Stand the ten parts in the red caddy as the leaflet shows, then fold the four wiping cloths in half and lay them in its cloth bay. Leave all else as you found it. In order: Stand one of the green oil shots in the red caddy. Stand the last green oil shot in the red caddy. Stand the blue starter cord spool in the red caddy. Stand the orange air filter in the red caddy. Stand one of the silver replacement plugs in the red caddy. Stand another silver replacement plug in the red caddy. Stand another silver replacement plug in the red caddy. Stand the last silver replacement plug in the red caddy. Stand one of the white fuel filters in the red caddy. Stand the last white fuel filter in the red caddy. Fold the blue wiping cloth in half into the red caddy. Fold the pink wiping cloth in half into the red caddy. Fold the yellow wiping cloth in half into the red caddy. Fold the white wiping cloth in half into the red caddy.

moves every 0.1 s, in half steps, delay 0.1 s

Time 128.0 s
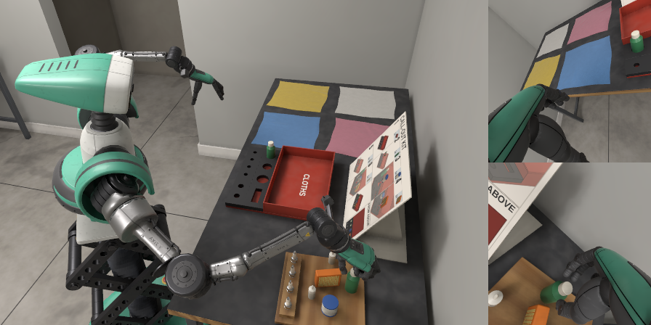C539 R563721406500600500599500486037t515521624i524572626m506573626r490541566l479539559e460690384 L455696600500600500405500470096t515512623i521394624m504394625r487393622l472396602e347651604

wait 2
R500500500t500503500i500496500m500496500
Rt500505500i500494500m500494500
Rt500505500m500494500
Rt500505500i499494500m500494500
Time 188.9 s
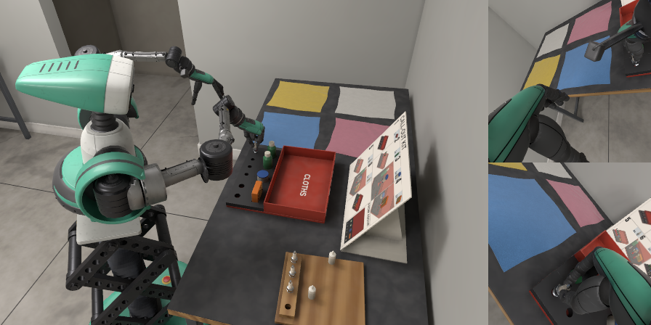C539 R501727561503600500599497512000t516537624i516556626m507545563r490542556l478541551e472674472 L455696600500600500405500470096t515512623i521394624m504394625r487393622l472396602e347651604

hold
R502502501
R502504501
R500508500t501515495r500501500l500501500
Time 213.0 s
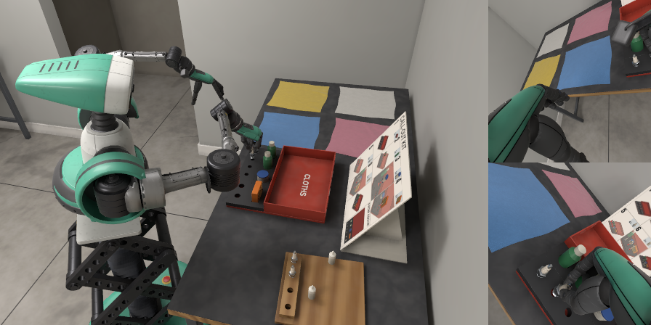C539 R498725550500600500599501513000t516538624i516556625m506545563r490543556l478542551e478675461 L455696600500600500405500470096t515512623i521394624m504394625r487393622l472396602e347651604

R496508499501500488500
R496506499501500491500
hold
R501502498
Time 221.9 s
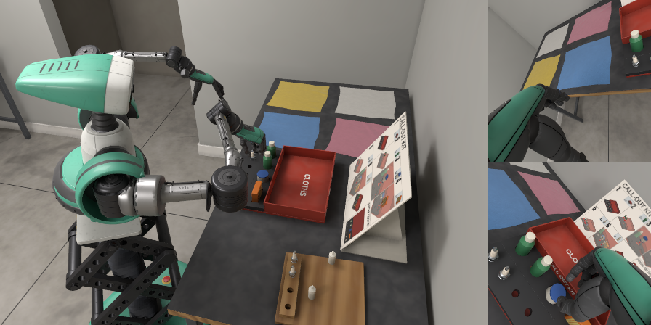C539 R501710520504600501599496513015t515526624i515568626m507543574r490540566l479539560e483671428 L455696600500600500405500470096t515512623i521394624m504394625r487393622l472396602e347651604

R512500396e484500394
R512502396499498504500e474502394
R512500396e466500395
R512498396e456498399
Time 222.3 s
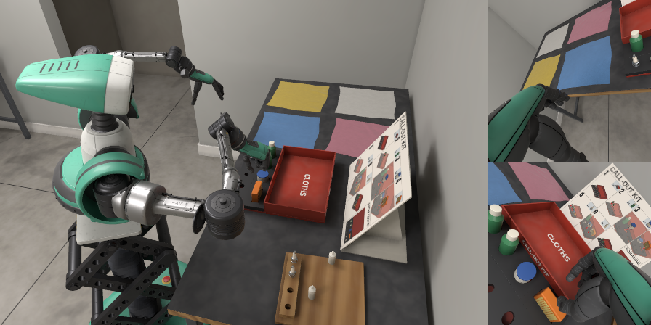C539 R503710498502600501599498514015t515526624i515568626m507543574r490540566l479539560e478671406 L455696600500600500405500470096t515512623i521394624m504394625r487393622l472396602e347651604

R512500396499500502500e448498400
R513500397499498504500e438496403
R518500398e433496411
R521500397499502502500e428494418
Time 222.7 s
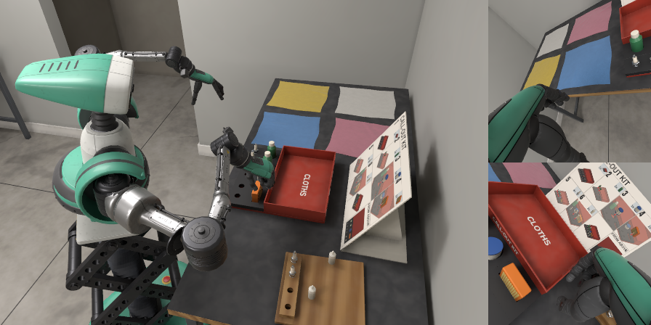C539 R505710476501600501599499515015t515526624i515568626m507543574r490540566l479539560e465670385 L455696600500600500405500470096t515512623i521394624m504394625r487393622l472396602e347651604

R522502398499504502500
R523502401500506500500
R526502401500506500500
R527504399500508500500
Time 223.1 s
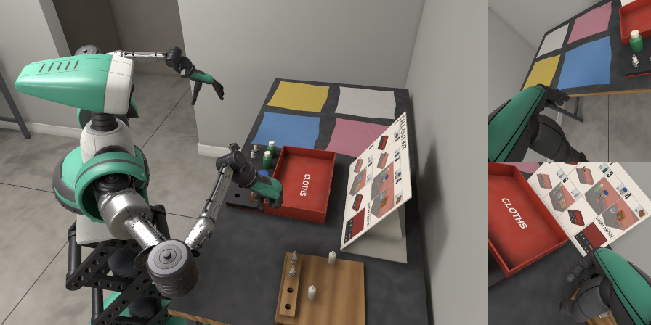C539 R510711455500600500599500512015t515526624i515568626m507543574r490540566l479539560e449669371 L455696600500600500405500470096t515512623i521394624m504394625r487393622l472396602e347651604

R531504400500508500500
R533504401500508500500
R532504403500506500500
R529512406500506500500
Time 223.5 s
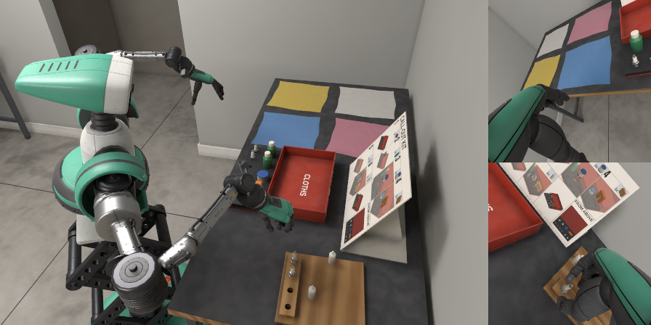C539 R517712433500600500600500507015t515526624i515568626m507543574r490540566l479539560e436667365 L455696600500600500405500470096t515512623i521394624m504394625r487393622l472396602e347651604

R528520415500508500500
R522536440
R515546469
R508540489
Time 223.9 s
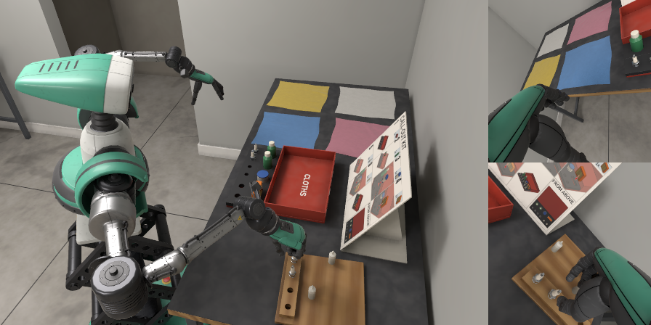C539 R522717418500600501600500503015t515526624i515568626m507543574r490540566l479539560e431666363 L455696600500600500405500470096t515512623i521394624m504394625r487393622l472396602e347651604

R504526498
R502512501
hold
hold
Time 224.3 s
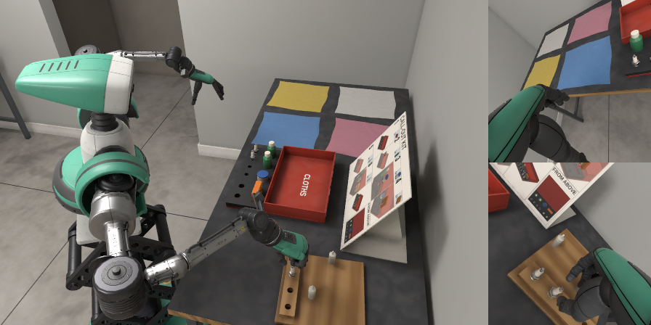C539 R523722417500600501600500503015t515526624i515568626m507543574r490540566l479539560e431667363 L455696600500600500405500470096t515512623i521394624m504394625r487393622l472396602e347651604

hold
R500502500t500502500i501497500
R501504498t500509498i501489497m500500499r500500499l500500499
R504510498t500502500i501496499m500500501r500500501l501500500
R504516498498500499500t500509498i501491498m500500499r500500499l500500499
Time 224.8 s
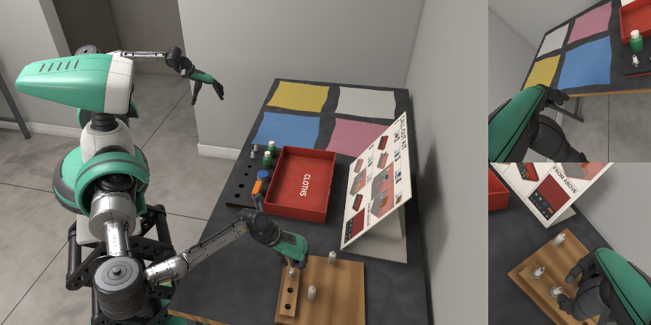C539 R523723417500600500600500503006t515531623i516561624m507543573r490540565l479539559e431667363 L455696600500600500405500470096t515512623i521394624m504394625r487393622l472396602e347651604

R503520500t499497501i499505501m500500501r500500501l500500501
R501524498t500503499i500498499m500500499r500500499l500500499
R501522498t500495501i499506501m499500501r500500501l500500501
R500518500
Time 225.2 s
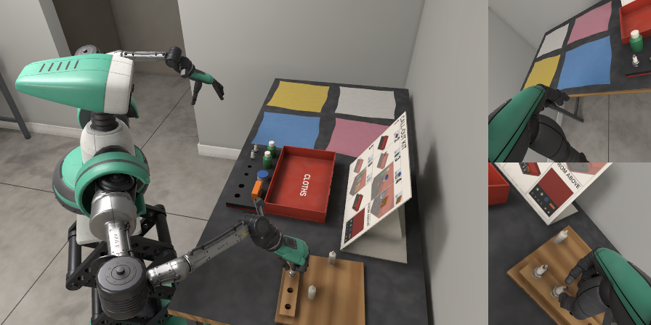C539 R524728417500600500600500503005t515532623i516561624m507543573r490540565l479539559e432667364 L455696600500600500405500470096t515512623i521394624m504394625r487393622l472396602e347651604

R500512500
R500508500
hold
hold
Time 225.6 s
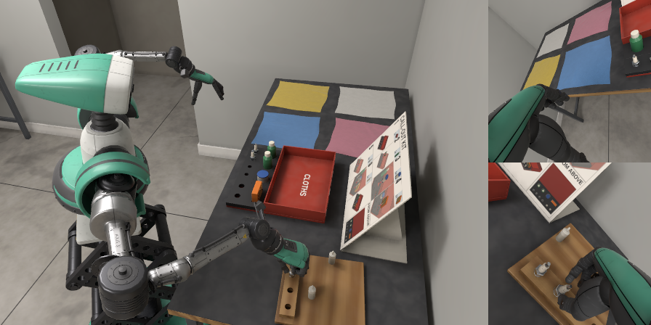C539 R524730417500600500600500503010t515529624i515565625m506544574r490540566l478539560e432667364 L455696600500600500405500470096t515512623i521394624m504394625r487393622l472396602e347651604

Rt500503500i500499500
Rt500505500i500497500
hold
Rt500504500i500497500
Rt500503500i500497500
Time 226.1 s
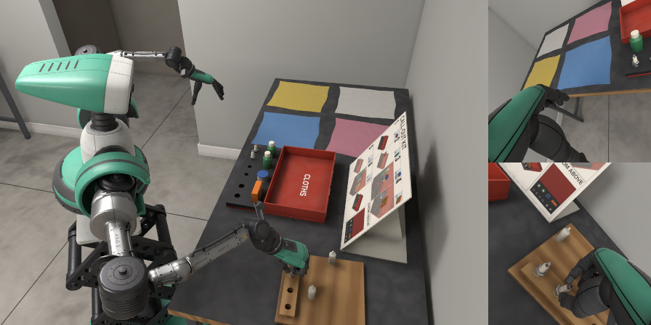C539 R524730417500600500600500503004t515533624i516562625m506543574r490540566l478539560e432667364 L455696600500600500405500470096t515512623i521394624m504394625r487393622l472396602e347651604

Rt500503500i500497500
Rt500504500i500497500
Ri500496500
Rt500504500
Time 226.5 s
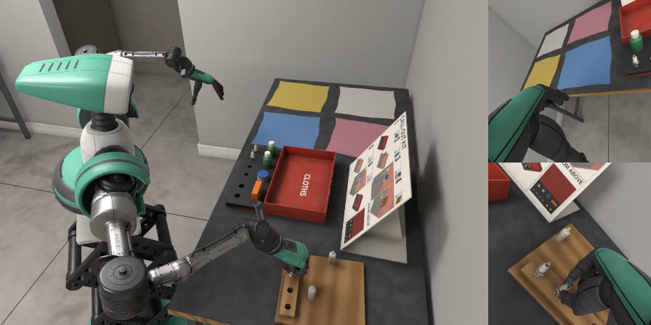C539 R524730417500600500600500503000t515537624i516559625m506543574r490540566l478539560e432667364 L455696600500600500405500470096t515512623i521394624m504394625r487393622l472396602e347651604

Rt500504499i501496499
Rt502517493i503484493m500500498r500500498l501500498
Rt503528487i505474487m501500497r500500497
Rt504531484i506471484l501500497
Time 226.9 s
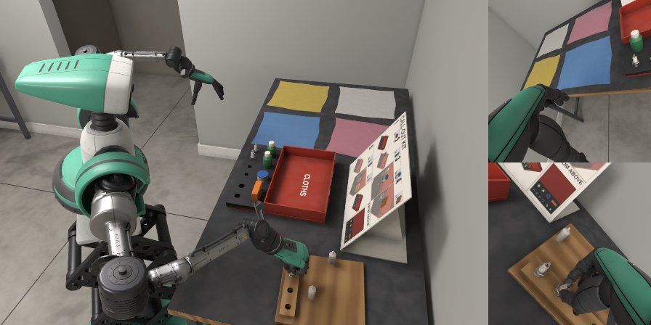C539 R524730417500600500600500503000t516539624i516557625m506544573r490540565l479539559e432667364 L455696600500600500405500470096t515512623i521394624m504394625r487393622l472396602e347651604

Rt504531484i506471484m500500497r500500497
Rm500500497r500500497l501500497
Rt504530485m500500497r500500497
Rm500500497r500500497l500500498
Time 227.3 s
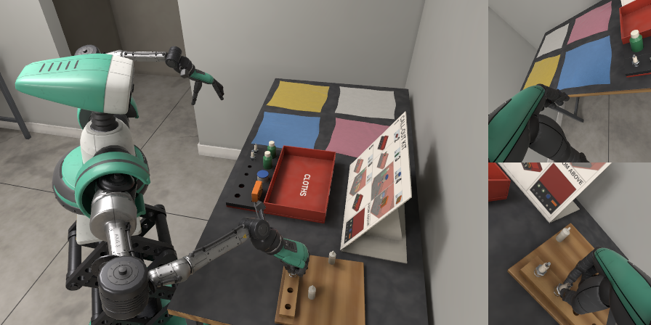C539 R524730417500600500600500503000t515539624i516557625m506544569r490540561l479539555e432667364 L455696600500600500405500470096t515512623i521394624m504394625r487393622l472396602e347651604

Rm500500497r500500497l500500498
hold
Rm500500497r500501498l500501498
R500492500
R500482500
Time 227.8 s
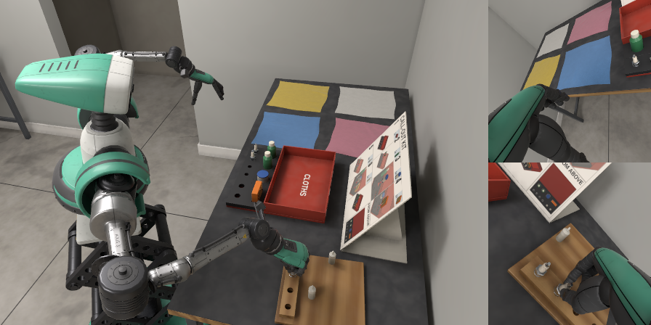C539 R524730417500600500600500503000t515539624i516557625m507544565r491540558l479540553e432667364 L455696600500600500405500470096t515512623i521394624m504394625r487393622l472396602e347651604

R500464500m500501498r499501499l500501499
R499448502
R495430511500498500500e500502497
R490424525r500501499l500501499
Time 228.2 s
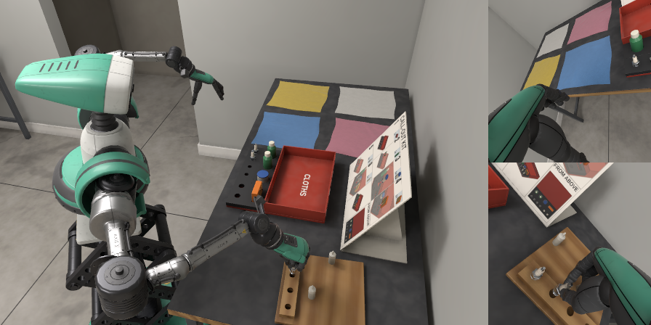C539 R523722417500600500600500503000t515539624i516557625m507545563r490541557l478541552e431667364 L455696600500600500405500470096t515512623i521394624m504394625r487393622l472396602e347651604

R479444554500494500500
R468472580499490502500
R465490592499488502500
R465494595502488501500
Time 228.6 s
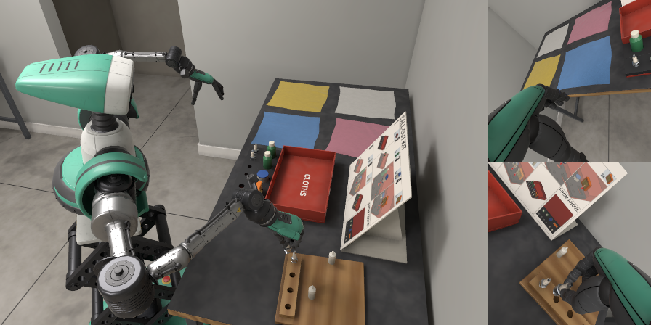C539 R518712432500600499600500509000t515539624i516557625m507545563r490542556l478542551e437668365 L455696600500600500405500470096t515512623i521394624m504394625r487393622l472396602e347651604

R465494595502488501500
R465492595500490500500
R467494596500490500500e564504538
R471496597500490500500e566502541
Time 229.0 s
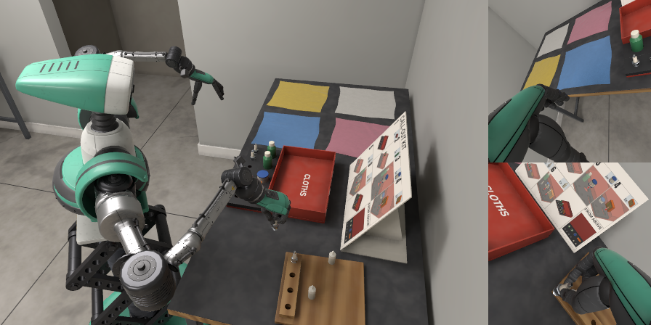C539 R511710450500600500599500516000t515539624i516557625m507545563r490542556l478542551e449669371 L455696600500600500405500470096t515512623i521394624m504394625r487393622l472396602e347651604

R474496597500492500500
R476498598
R477496599
R479498600500502500500
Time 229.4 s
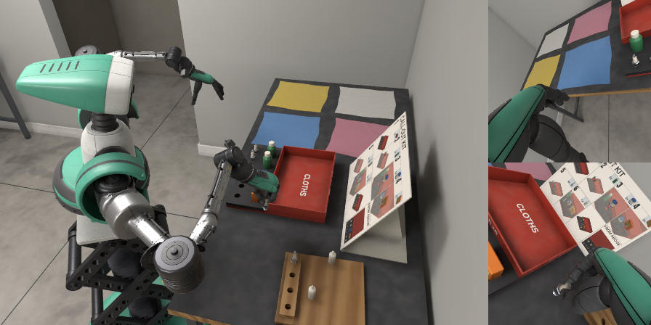C539 R506710471500600500598500520000t515539624i516557625m507545563r490542556l478542551e464671384 L455696600500600500405500470096t515512623i521394624m504394625r487393622l472396602e347652604

R482498599e566500590
R483498601500502500500e558498595
R484498599e549498598
R483500598500502500500e541500602
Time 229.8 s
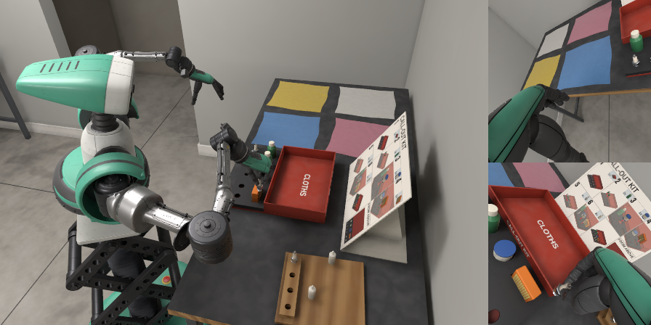C539 R502710492500600500598500519000t515539624i516557625m507545563r490542556l478542551e477671405 L455696600500600500405500470096t515512623i521394624m504394625r487393622l472396602e347651604

R483500598501502498500e532500601
R483500601501502498500e525500600
R484498599e515496604
R484500599500502500500e508496603
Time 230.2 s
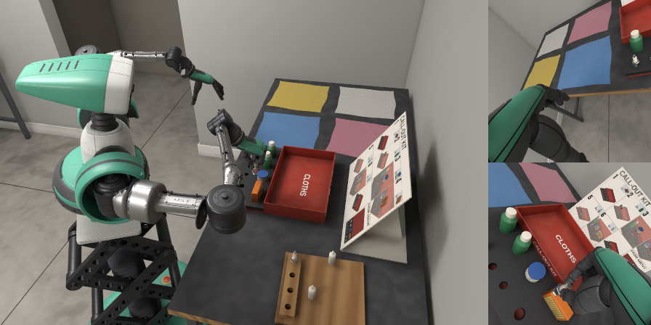C539 R499710513500600500598500517000t515539624i516557625m507545563r490542556l478542551e483670427 L455696600500600500405500470096t515512623i521394624m504394625r487393622l472396602e347651604

R484498599e501496600
R484504596503502500500e493500597
R487526578e491510576
R491552555e491522552
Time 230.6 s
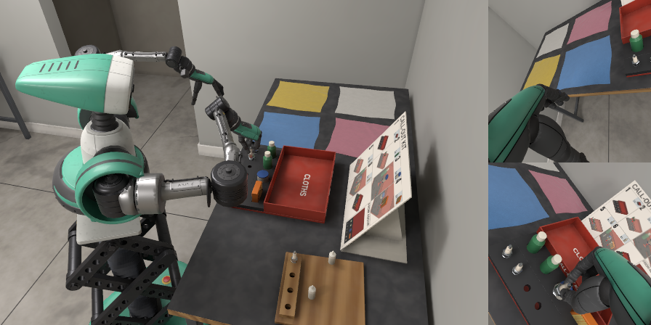C539 R496710534500600500599500516000t515539624i516557625m507545563r490542556l478542551e482670447 L455696600500600500405500470096t515512623i521394624m504394625r487393622l472396602e347651604

R496564527e494528525
R500556507
R500542497
R500524497500500500500
